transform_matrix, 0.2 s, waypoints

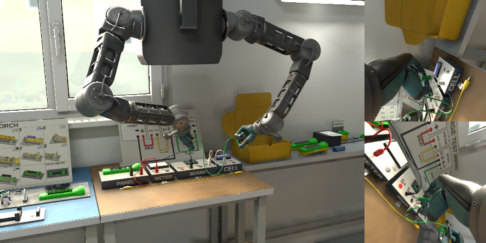R -16 55 143, 0 58 -81, -100 -1 0, 0, tips 19 36 106, 20 57 107, 7 45 63, -10 44 56. L -22 275 135, -30 -63 -72, 95 -26 -16, 1, tips 20 -35 106, 20 -56 108, 6 -45 62, -10 -43 56. Base. Camera 1320 -422 543, -93 30 -19, 31 95 -2
right matrix: 0.013 -1.000 -0.004 -0.016 -0.811 -0.013 0.585 0.055 -0.585 -0.004 -0.811 0.143; gripper: 0.000; thumb: 0.019 0.036 0.106; index: 0.020 0.057 0.107; middle: 0.007 0.045 0.063; ring: -0.010 0.044 0.056
left matrix: 0.086 0.951 -0.298 -0.022 0.733 -0.262 -0.627 0.275 -0.674 -0.165 -0.720 0.135; gripper: 0.001; thumb: 0.020 -0.035 0.106; index: 0.020 -0.056 0.108; middle: 0.006 -0.045 0.062; ring: -0.010 -0.043 0.056
base: 0.000 0.000 0.000

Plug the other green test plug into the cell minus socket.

right matrix: 0.014 -1.000 -0.004 -0.032 -0.723 -0.013 0.691 0.102 -0.691 -0.007 -0.723 0.143; thumb: 0.021 0.051 0.098; index: 0.022 0.043 0.098; middle: 0.006 0.045 0.063
left matrix: 0.072 0.940 -0.333 -0.038 0.615 -0.305 -0.727 0.275 -0.785 -0.152 -0.601 0.130; gripper: 0.000; thumb: 0.020 -0.044 0.101; index: 0.021 -0.046 0.102; middle: 0.006 -0.045 0.063; ring: -0.010 -0.042 0.056
base: 0.000 0.000 0.001
